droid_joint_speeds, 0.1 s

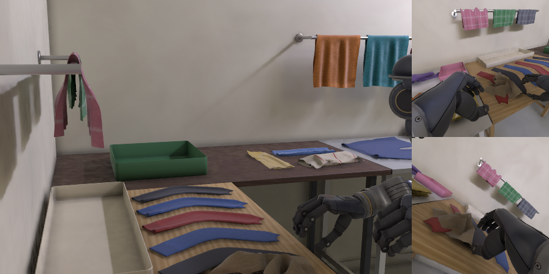R joints 48 -24 -77 107 -71 -31 48, 477 -4 58, 67 1 -74, 74 0 67, 40, tips 15 19 124, 21 74 125, 4 75 125, -13 75 122, -27 77 109. L joints 79 33 -54 117 71 -80 10, 446 225 156, 14 -59 -80, -97 8 -23, 32, tips 15 -23 124, 21 -70 125, 4 -70 125, -13 -71 121, -28 -73 110. Torso joints 474. Base. Camera 942 850 468, -25 -95 -19, -97 26 0

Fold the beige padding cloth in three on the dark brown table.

[0.11, 0.03, -0.18, -0.24, -0.49, 0.01, 0.48, 0.58, 0.000, 0.000, 0.000, 0.000, 0.000, 0.000, 0.000, 0.000, 0.000, 0.000, 0.000, 0.000, 0.000, 0.000, 0.000, 0.00, 0.01, 0.01, -0.01, 0.01, 0.00, 0.00, 0.67, 0.000, 0.000, 0.000, 0.000, 0.000, 0.000, 0.000, 0.000, 0.000, 0.000, 0.000, 0.000, 0.000, 0.000, 0.000, -0.003, 0.000, 0.000, 0.00]
